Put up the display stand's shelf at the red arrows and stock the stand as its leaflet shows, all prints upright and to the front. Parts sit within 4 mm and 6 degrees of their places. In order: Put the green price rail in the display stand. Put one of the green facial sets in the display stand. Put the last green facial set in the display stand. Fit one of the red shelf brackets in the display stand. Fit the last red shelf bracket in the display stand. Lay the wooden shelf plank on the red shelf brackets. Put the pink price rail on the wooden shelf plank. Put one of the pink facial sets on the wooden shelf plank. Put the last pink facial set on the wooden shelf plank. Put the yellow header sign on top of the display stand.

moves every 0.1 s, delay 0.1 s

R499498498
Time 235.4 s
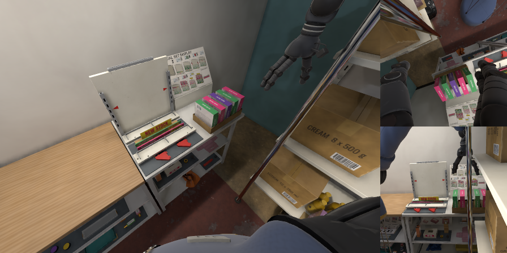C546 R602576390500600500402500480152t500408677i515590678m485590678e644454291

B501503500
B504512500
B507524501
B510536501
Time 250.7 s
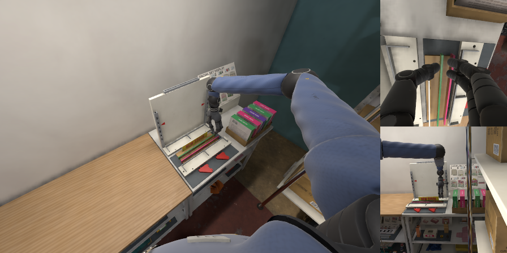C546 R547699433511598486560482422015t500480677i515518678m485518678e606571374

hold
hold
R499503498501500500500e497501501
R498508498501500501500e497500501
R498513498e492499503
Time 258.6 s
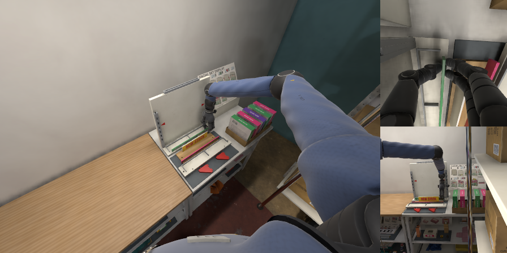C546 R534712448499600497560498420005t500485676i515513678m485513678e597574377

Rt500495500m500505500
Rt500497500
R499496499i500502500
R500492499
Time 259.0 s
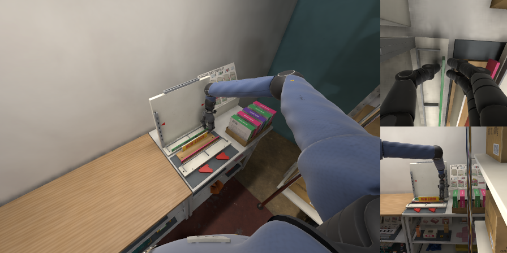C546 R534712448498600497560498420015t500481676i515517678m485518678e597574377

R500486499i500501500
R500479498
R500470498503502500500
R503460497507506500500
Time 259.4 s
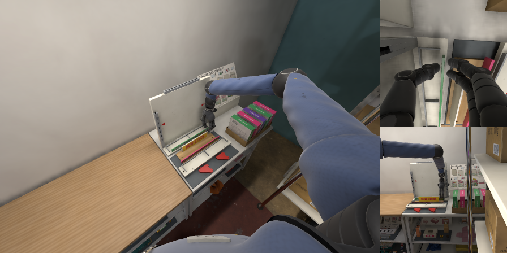C546 R534707448498600497560498420016t500480676i515518678m485518678e599571376

R505456495513510502500t500491500i500509500m500508500
R506460494521513504500t500483500i500517500m500517500
R505465493526514505500
R507465492530516507500t500491500m500510500e555497469
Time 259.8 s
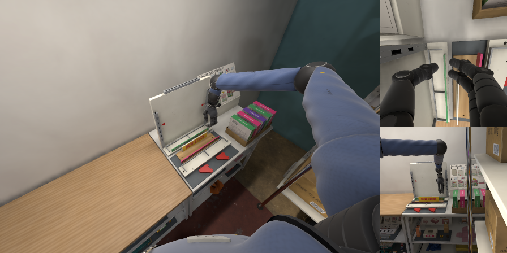C546 R537690447497598518548517414030t500473676i515525678m485525678e618563370

R510464491531519510500e555503465
R519460488525524514500e553503463
R528458487517527517500
R538462486509530518500
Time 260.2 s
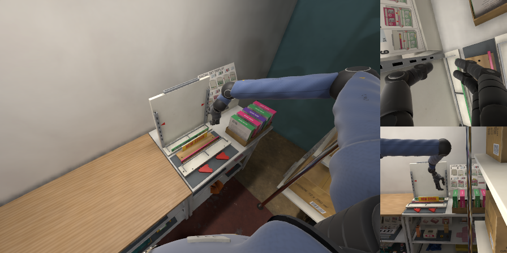C546 R542673445496582557518557420049t500464676i515535678m485535678e640562356

R546469484502531519500
R550476484495530519500
R551484485488529518500e525490474
R549491488479526515500e514485486
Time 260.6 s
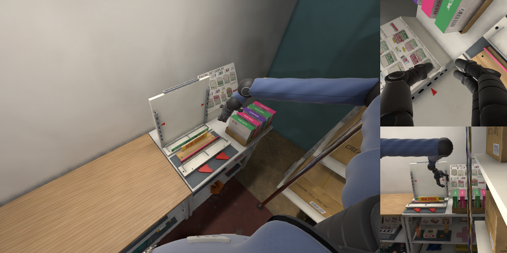C546 R561659439501578562465558427049t500464676i515535678m485535678e656560341

R546496492471522514500
R545504494468520514500
R546511496470518513500
R539518499479513508500
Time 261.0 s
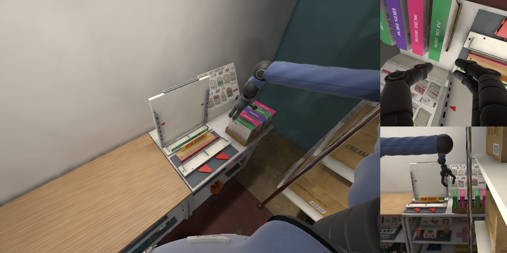C546 R582658435497595530431520431049t500464676i515535678m485535678e661555337

R528523502490508504500
R516520502
R508512501
R502505500
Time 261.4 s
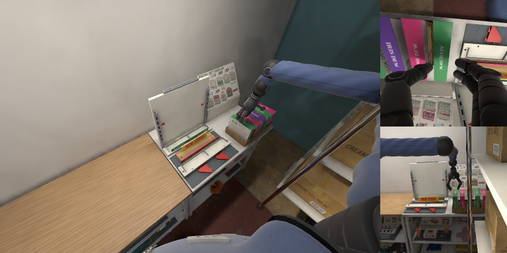C546 R594668434491599512421500439049t500464676i515535678m485535678e660558336

hold
hold
hold
hold
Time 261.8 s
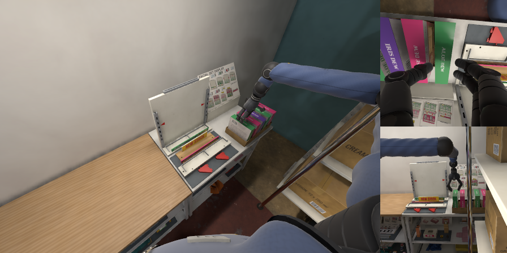C546 R595669435491599512421500439049t500464676i515535678m485535678e660559337

R500502498
R501506499
R501509499499500500500
R501511499
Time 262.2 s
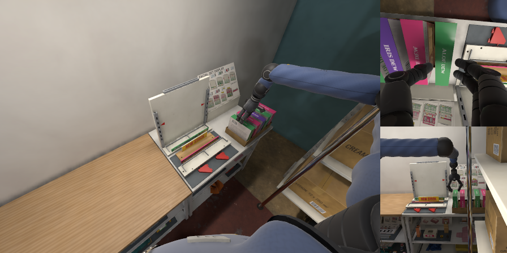C546 R596672435491599511421500439049t500464676i515535678m485535678e660559337

R500510499e497503503
R500508498e498502502
R499506498
R499507498
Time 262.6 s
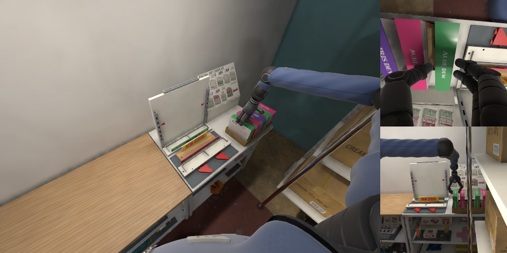C546 R596676435491599510421500439049t500464676i515535678m485535678e659560338

R499506499
R500503499
Rt500500501
hold
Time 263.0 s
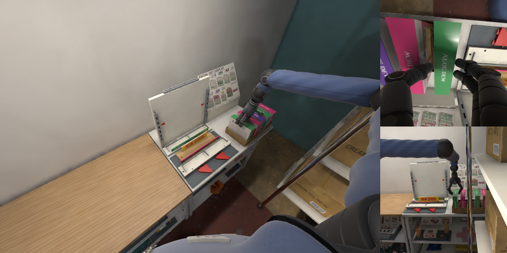C546 R596679435491599511421500439049t500464676i515535678m485535678e659562338

Rt500503500i500497500m500496500
Rt500505500i500496500m500495500
Rt500505500i500496500m500495500
R499499499t500505500i500496500m500499500
Rt500504499i500498500m500497499
Rt500513496i500491498m500489497
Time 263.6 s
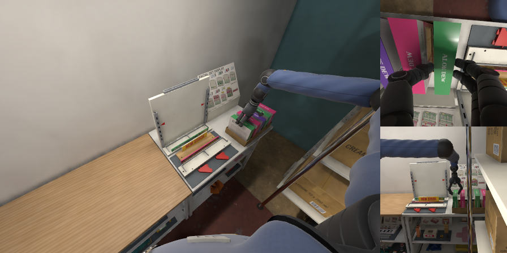C546 R596679435491599511421500439042t500468677i515533678m485533678e659562338

Rt500521492i500483495m500482495
Rt500523491i500481494m500480494
Rt500524491m500480494
Rt500523492
Ri500482495
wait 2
R499494498
R499489498
R499484499
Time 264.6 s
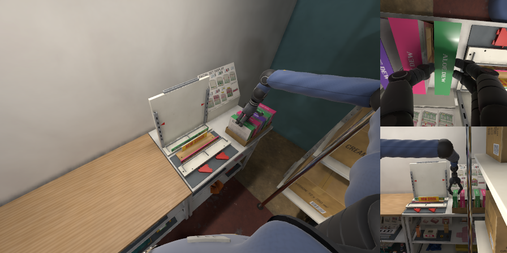C546 R596679435491599511421500439038t500470676i515531677m485531678e659562338

R499480499
R499474499
R499470498
R498459498
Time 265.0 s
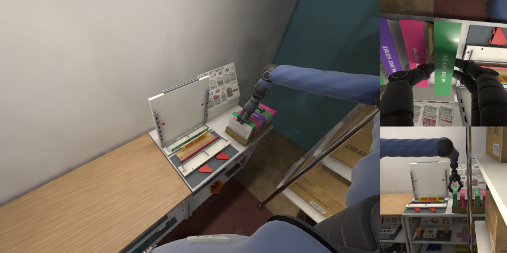C546 R596671435491599511421500439038t500470676i515531677m485531678e660559337

R496449498
R487445494500503499500e499480503
R475448489499507500500
R458467484499512500500e489476512
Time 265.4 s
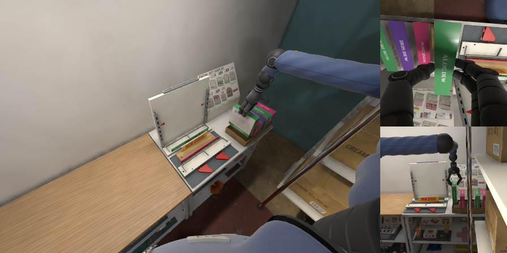C546 R594652434492599512420500440038t500470676i515531677m485531678e661553335

R445489479499517501500e483469517
R440499477499521501500e478475521
R440502476499524502500e477489522
R440503475500526503500e477499522
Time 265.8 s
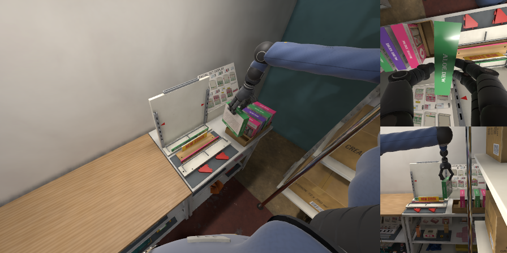C546 R573644427494599513408499462038t500470676i515531677m485531678e655541342

R441503475500527503500e473492524
R440502475500528503500e467489527
R439500476500529503500e465495528
R440502476500529504500e462502528
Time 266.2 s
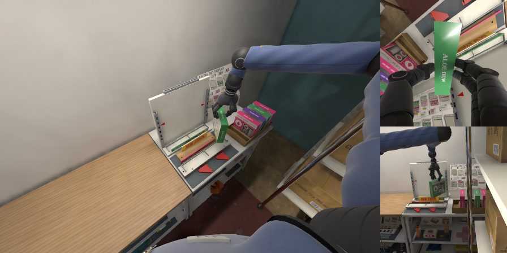C546 R547646417496599516400496502038t500470676i515531677m485531678e642537353

R439502476500528504500e458495528
R442502476501527504500e451483527
R443501476501526504500e447476525
R442503478501524504500e446486524
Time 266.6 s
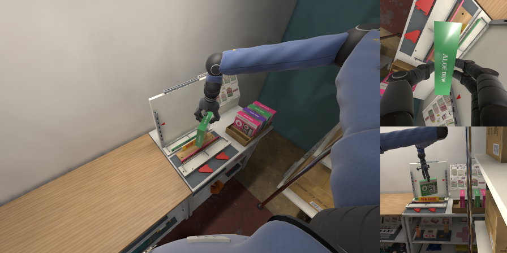C546 R522648407498598518410490543038t500470676i515531677m485531678e623533366

R441507482501523503500e445501524
R445515494501521503500e446514522
R449524506501517503500e450521519
R461528515501511502500
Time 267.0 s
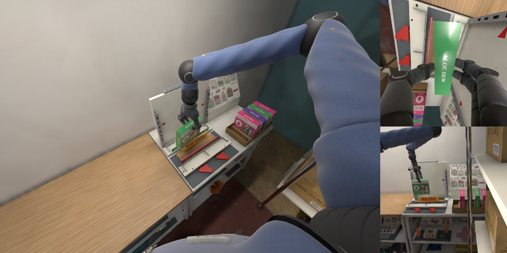C546 R497652401500598520431485571038t500470676i515531677m485531678e597531377

R473526518501506502500
R485517514501503502500
R493509508
R497502503
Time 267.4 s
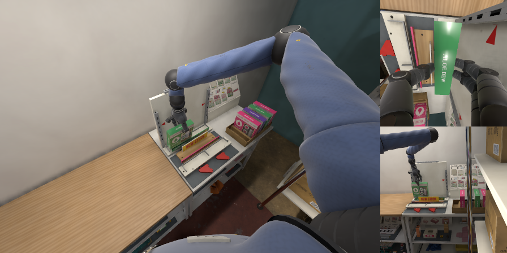C546 R485664408501598520441484579038t500470676i515531677m485531678e583539381

hold
hold
hold
hold
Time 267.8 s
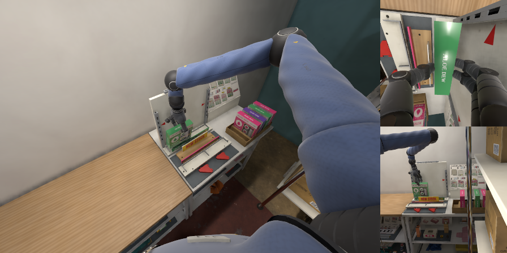C546 R484665409500598521441483579038t500470676i515531677m485531678e582540382

hold
R500498499
R500499499
hold
hold
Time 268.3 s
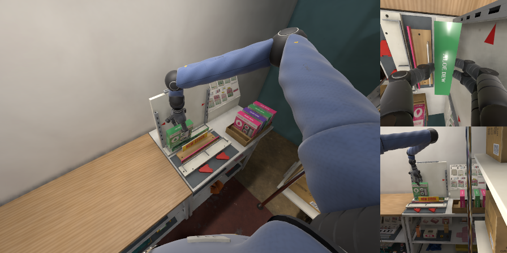C546 R484665409500598521441483579038t500470676i515531677m485531678e583540382

hold
R498501499
R498505500501500499500
R497509501
R496511501501499500500e494508502
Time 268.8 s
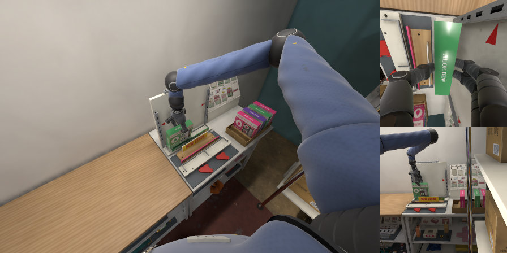C546 R484667410501598521441483579038t500470676i515531677m485531678e582541382

R497511500e497506501
R499510499e497509501
R499508498
R499504499
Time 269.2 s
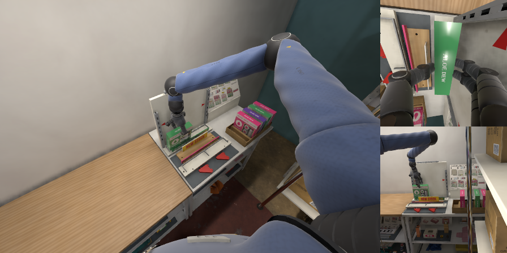C546 R483673410501598522440483578038t500470676i515531677m485531678e580544383

R499503499
R499502498
hold
hold
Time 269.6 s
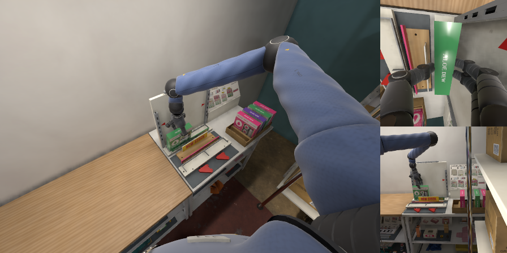C546 R483675410501598522440483578038t500470676i515531677m485531678e580546383

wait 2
R499499499
R499500498t500517494i500486496m500485496
R499501498t500506499i500495499m500495499
Rt500499500i500501500m500501500
Rt500498500i500502500m500502500
Rt500497500i500503500m500503500
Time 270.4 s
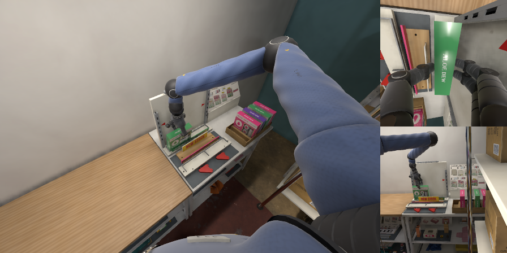C546 R483676410501597522440483578042t500469676i515533678m485533678e580547383

Rt500497500i500503500m500503500
hold
Rt500498500i500501500m500501500
Rt500495500i500503500m500503500
